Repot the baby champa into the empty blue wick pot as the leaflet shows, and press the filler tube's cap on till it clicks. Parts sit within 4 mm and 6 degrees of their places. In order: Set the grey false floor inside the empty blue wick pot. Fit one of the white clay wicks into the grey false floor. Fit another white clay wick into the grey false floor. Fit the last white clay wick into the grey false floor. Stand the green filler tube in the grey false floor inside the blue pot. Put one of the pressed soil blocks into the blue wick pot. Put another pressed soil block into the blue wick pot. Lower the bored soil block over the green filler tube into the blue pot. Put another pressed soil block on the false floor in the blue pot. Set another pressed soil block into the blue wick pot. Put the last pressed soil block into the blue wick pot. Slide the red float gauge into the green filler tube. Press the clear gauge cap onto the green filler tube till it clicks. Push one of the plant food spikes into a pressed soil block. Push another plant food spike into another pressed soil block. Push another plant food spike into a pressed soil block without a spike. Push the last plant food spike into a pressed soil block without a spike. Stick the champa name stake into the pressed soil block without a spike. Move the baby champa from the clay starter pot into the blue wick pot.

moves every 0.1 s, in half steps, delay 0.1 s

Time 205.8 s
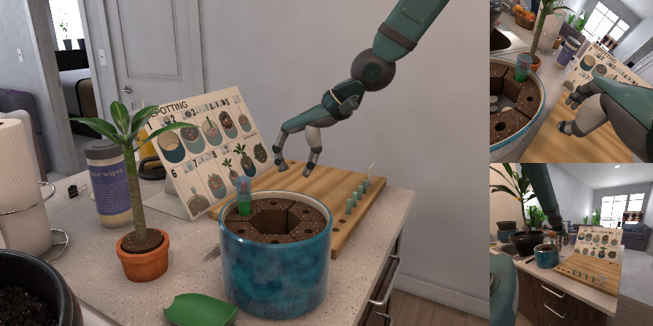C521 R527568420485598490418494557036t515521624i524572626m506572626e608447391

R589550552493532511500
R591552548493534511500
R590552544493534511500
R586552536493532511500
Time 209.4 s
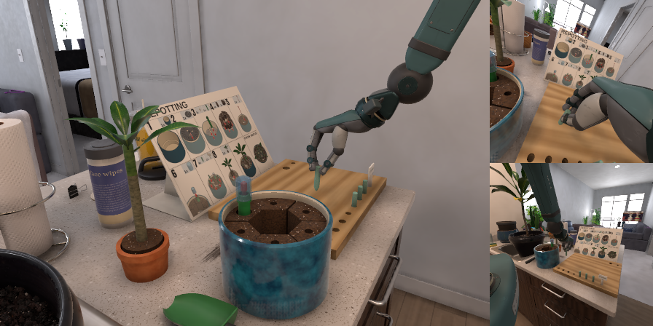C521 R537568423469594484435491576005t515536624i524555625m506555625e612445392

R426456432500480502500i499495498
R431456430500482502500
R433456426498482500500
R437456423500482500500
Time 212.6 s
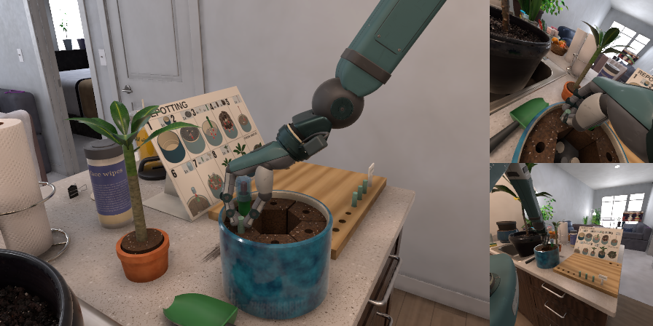C521 R498572377481596478408490537004t515536624i524555625m506555625e591457378

Rt500499500i500499500m500500501
Rt500498500i500502500m500502500
Rt500496500i500504500m500504500
Rt500493500i501509500m500510500
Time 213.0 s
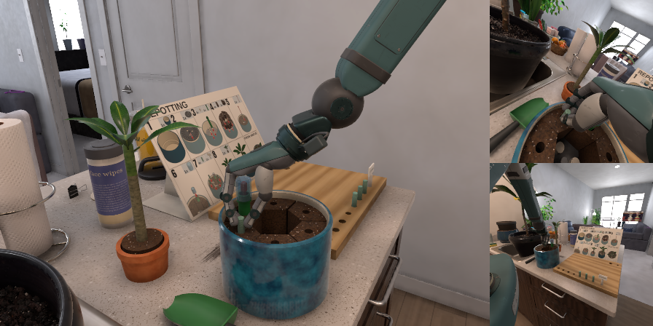C521 R498572377481596478408490537007t515534624i525556625m506555625e591457378

Ri500508500m500509500
Rt500497500
Rm500502500
hold
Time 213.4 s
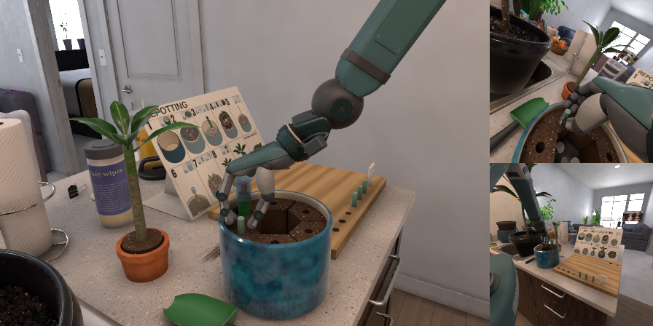C521 R498572377481596478408490537022t515528624i525565625m506565625e591457378

hold
hold
hold
hold
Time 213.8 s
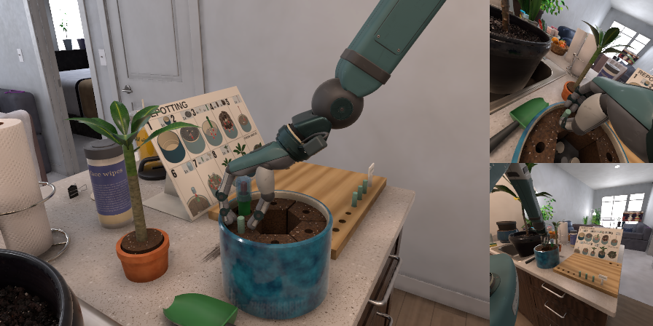C521 R498572377481596478408490537022t515528624i524565625m506565625e591457378

R502478500t500493500i499507500m500507500
R502454504
R507428515502502500500
R515418533502504498500
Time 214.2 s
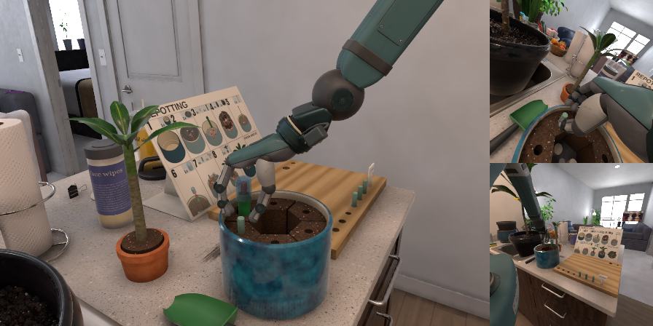C521 R498567378481596478408490537032t515523624i524570625m506571625e594455378

R531438559504508496500
R544468582506510495500
R550498592508510495500
R554522591507510493500
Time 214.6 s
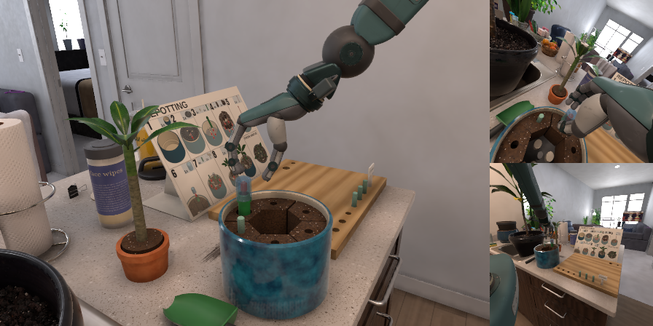C521 R504554390482597482410490542036t515522624i523572625m506572625e605447381

R558534589507512493500
R562538587507512493500
R566540584507512493500
R569542580505512493500
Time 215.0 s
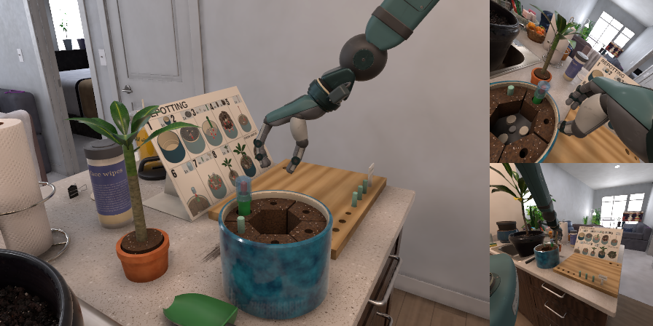C521 R517561409485598489413492549036t515522624i523572625m506572625e608446386

R573542578505512493500
R575542574507512491500
R579542569505510491500
R582542567505512491500
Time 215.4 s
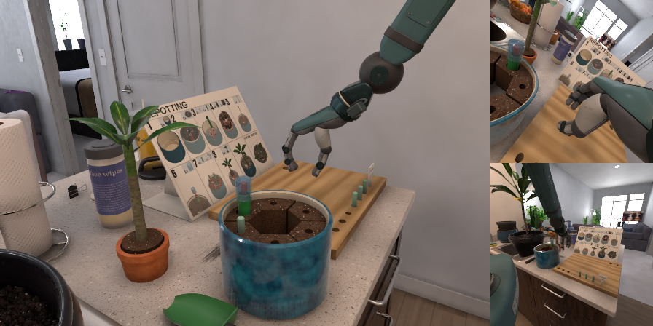C521 R533570425489599494417494556036t515522624i523572625m506572625e609447393

R586544563505512491500
R588546558505512491500
R587546552503512492500
R582544545503510492500
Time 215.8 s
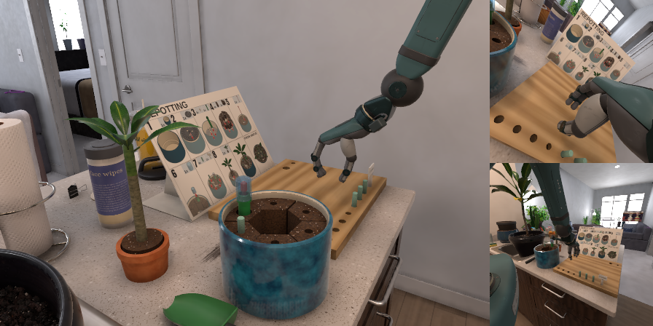C521 R551580437495600498422497563036t515522624i523572625m506572625e610449401

R567540532503508492500
R546532522502506496500
R523518512
hold
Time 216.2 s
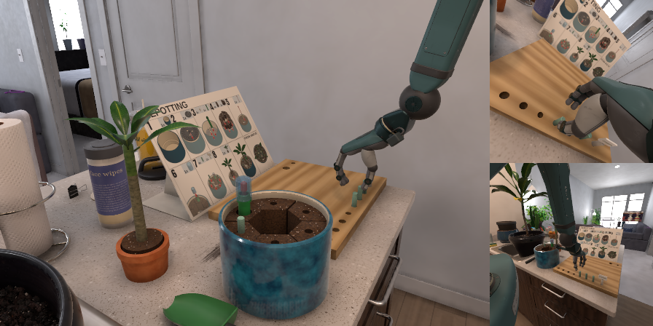C521 R565588444499600500426500568036t515522624i523572625m506572625e610452409

hold
hold
R502512502t500504500i500497500m500495500
R500524500
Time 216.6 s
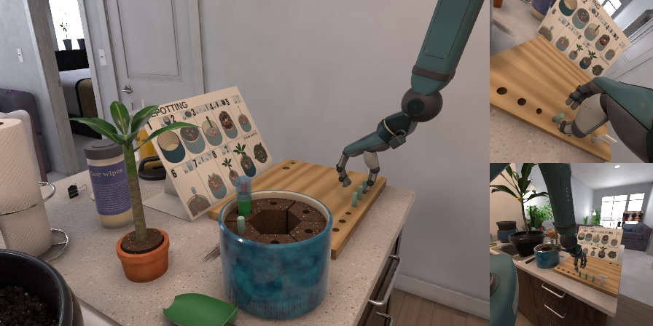C521 R566589445499600500427499568036t515522624i523572625m506572625e610453409

R500530500i500497500m500495500
R500528500t500503500i500497500m500495500
R500516500i500497500m500496500
Rt500503500i500497500m500495500
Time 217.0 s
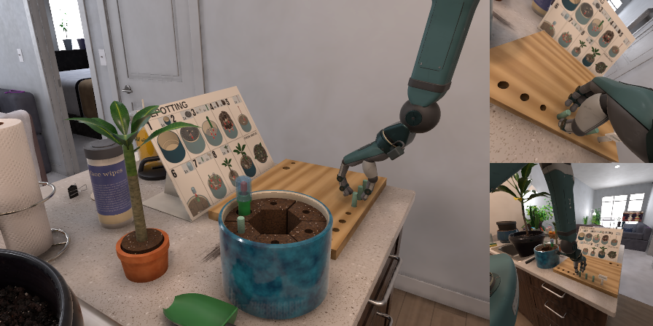C521 R566596445500600500427500568026t515526624i523568625m506565625e606457413

Ri500497500m500495500
Rt500503500i500497500m500495500
Ri500497500m500495500
Rt499498500i500497500m500496500
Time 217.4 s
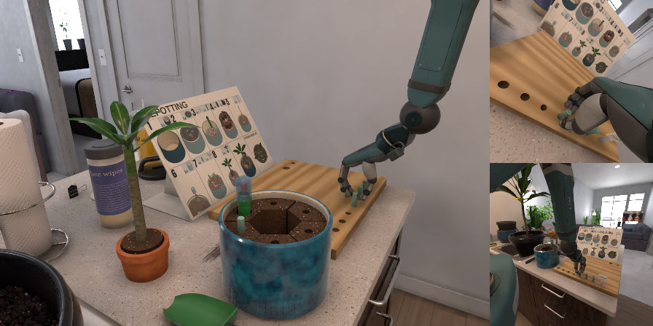C521 R566596445500600500427500568018t516529624i523564625m506559625e606458413

Ri500497500
Ri500497500
Rt500504500i500501500m500499499
Ri500497500m500499500
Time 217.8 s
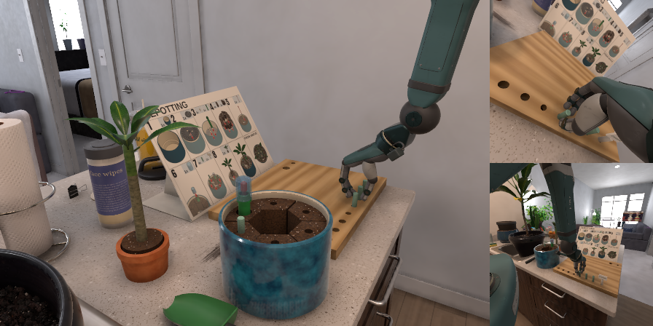C521 R566596445500600500427500568017t515527624i523560625m506556625e606458413

Rt500505500i500496500m500500501
Rt500504500
Rt500504500i500497500
Rt500504500
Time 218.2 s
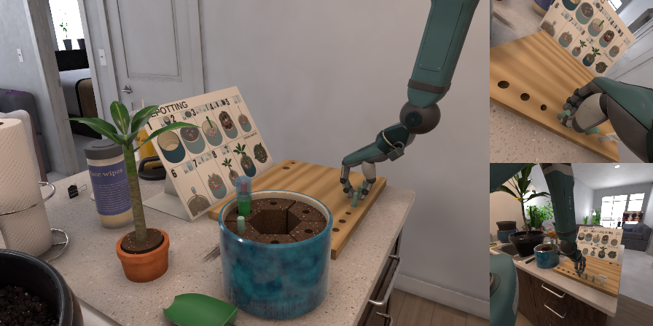C521 R566596445500600500427500568009t515533624i523557625m506556626e606458413

Rt500504500m500500499
Rt500501500m500498499
Rt501504499i499497499m500496498
hold
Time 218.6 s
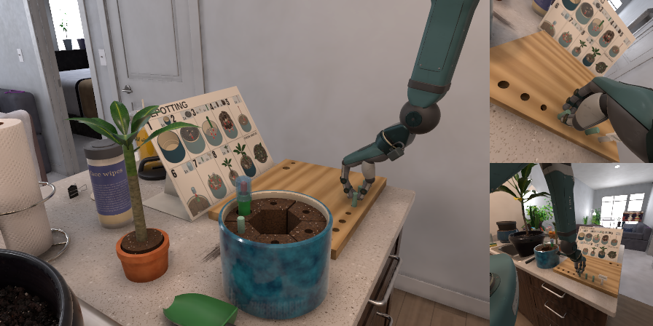C521 R566596445500600500427500568007t515535624i524557625m506555625e606458413

Rt500506498i500496499m500496499
hold
hold
R500480500i499497499
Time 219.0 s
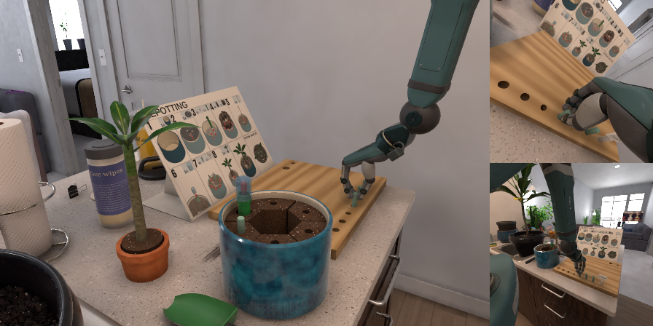C521 R566596445500600500427500568005t515536624i524555625m507554625e606458413

R498456500
R485434493500496500500
R469422485500490498500
R443430473500484498500
